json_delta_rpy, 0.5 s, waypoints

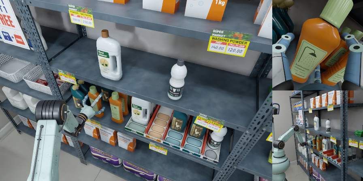R 660 217 150, 100 -1 1, -1 -100 -2, 137, tips 0 -76 147, 66 38 146, -67 38 146. Base. Camera -40 -375 1071, 66 30 -69, 41 -91 0

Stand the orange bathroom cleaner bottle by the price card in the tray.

{"arm": {"position": {"x": -2.5, "y": -1.3, "z": -6.6}, "rotation": {"roll": 0.0, "pitch": 0.0, "yaw": -3.5}, "grip": 0.97, "thumb": {"thumb_x": 0.0, "thumb_y": -0.4, "thumb_z": 0.4}, "index": {"index_x": 0.1, "index_y": -0.1, "index_z": -0.2}, "middle": {"middle_x": 0.7, "middle_y": 0.1, "middle_z": -0.4}}}
